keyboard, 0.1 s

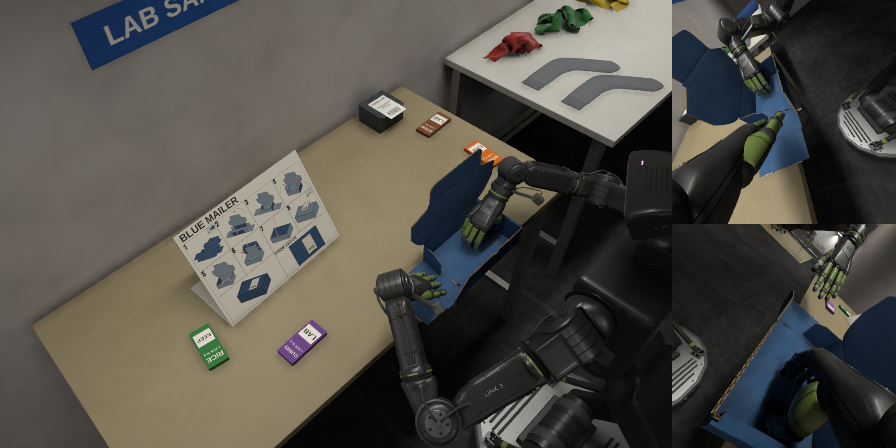R 341 1320 1056, -1 100 1, -73 0 -68, 58, tips 15 10 124, 21 84 125, 4 84 125, -13 86 122, -28 88 109. L 119 1250 779, -5 100 -8, -57 -9 -81, 28, tips 55 -104 74, 26 -140 101, 4 -154 102, -18 -145 98, -40 -121 88. Base. Camera 2186, -5 76 65, 100 7 0

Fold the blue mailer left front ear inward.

R> z3 L> d10 f8 s13 e2
